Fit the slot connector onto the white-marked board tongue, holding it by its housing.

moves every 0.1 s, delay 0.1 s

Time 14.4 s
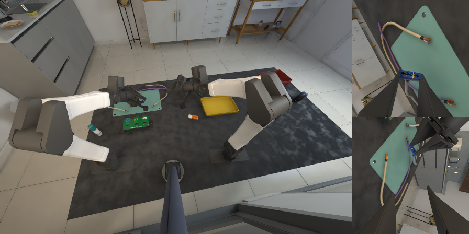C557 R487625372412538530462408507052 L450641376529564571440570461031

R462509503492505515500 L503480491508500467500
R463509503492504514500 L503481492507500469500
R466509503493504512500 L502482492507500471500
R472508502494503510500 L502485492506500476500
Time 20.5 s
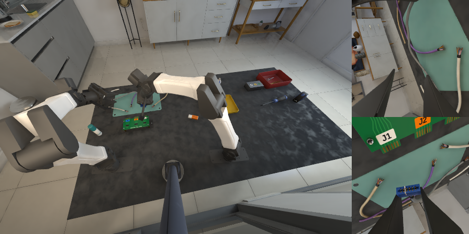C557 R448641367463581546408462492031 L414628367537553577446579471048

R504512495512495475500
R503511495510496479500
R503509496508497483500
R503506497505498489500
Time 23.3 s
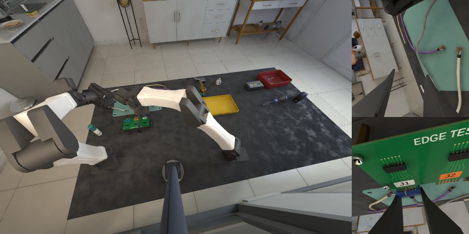C557 R448654359488583555401491491031 L414628367537553577446579471048

hold
hold
R503507478492496497500
R506511464486494496500
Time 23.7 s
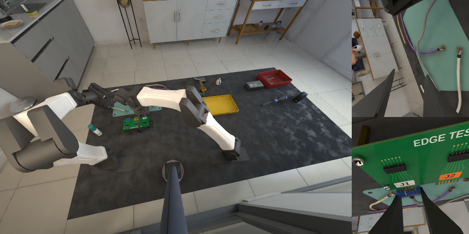C557 R448654359488583555401491491031 L414628367537553577446579471048

R510513451481492494500
R512516440477491492500
R515518430472490491500
R518518425469490490500
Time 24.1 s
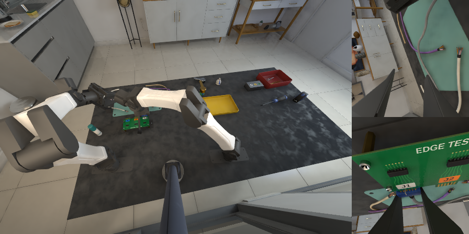C557 R448654355488584553401492489031 L414628367537553577446579471048

R519519425468490490500
R519518426468490490500
hold
hold
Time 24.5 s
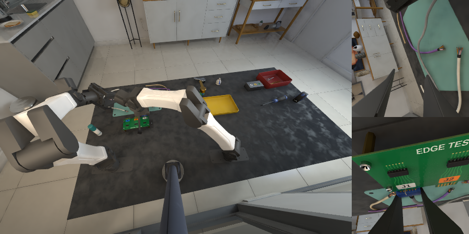C557 R448654354487584553401492488031 L414628367537553577446579471048

R515516443474493492500
R511513458481495495500
R506508473487497497500
R502504488492499499500
R499499502498502502500
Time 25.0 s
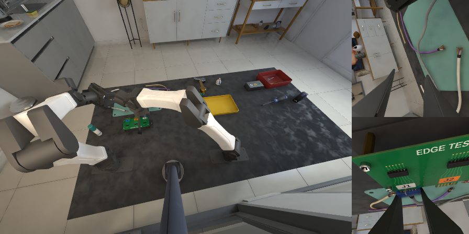C557 R448654356488583555401493490031 L414628367537553577446579471048

R498494512503504503500
R497494513504504504500
R496494511504503504500
hold
hold
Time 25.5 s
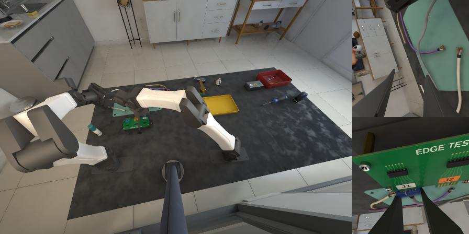C557 R449653358489582556401492492031 L414628367537553577446579471048

R495497503502501502500
R496499499500500502517
R496498498
hold
R498499501500501501500
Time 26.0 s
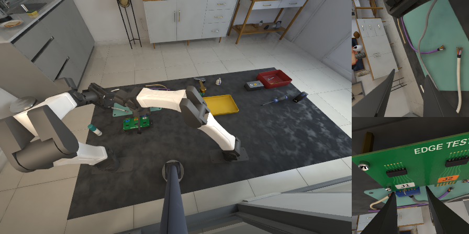C557 R448653358488582556401491491048 L414628367537553577446579471048

R498497501
R498487500
R500475497500500500500
R501460489
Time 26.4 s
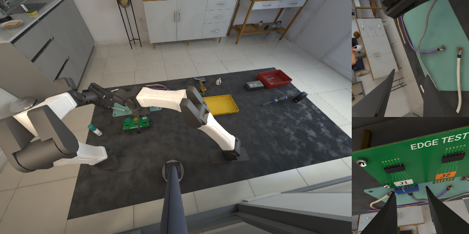C557 R448651358488582556401491492048 L414628367537553577446579471048

R503452481
R504456477
R504469478
R503482485
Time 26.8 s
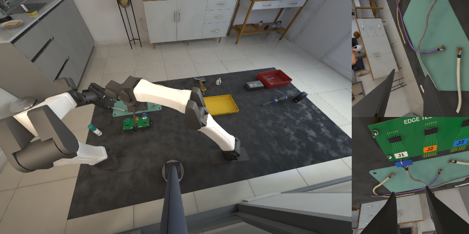C557 R448634351487582556401490492048 L414628367537553577446579471048

hold
hold
hold
hold
